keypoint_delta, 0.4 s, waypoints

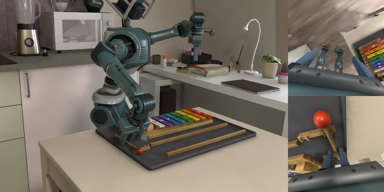R -59 461 1068, -32 83 45, -82 0 -57, 20. L 289 221 1675, 0 100 0, -14 0 -99, 110. Base. Camera 1334, 1 26 97, 100 -2 0

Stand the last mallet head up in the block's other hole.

R501504499498499502498499502 L500500500 B500500500
